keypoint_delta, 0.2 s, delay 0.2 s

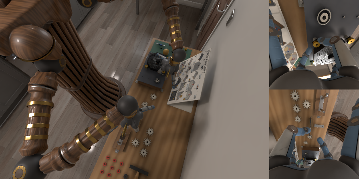R -35 802 165, 0 100 1, -49 0 87, 40, tips 0 -30 179, 144 0 159, 0 30 179, -146 0 157. L 225 956 584, -10 97 21, -92 -1 -40, 36, tips 0 31 181, 145 0 158, 1 -24 179, -144 0 159. Base. Camera 1938, -2 91 41, 100 2 0

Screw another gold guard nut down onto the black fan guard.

R501499503498500504502500496t500500500i502500498m500500500r500500500 L497504494496496506471496510t500490496i500500500m500500500r498500498 B499501502
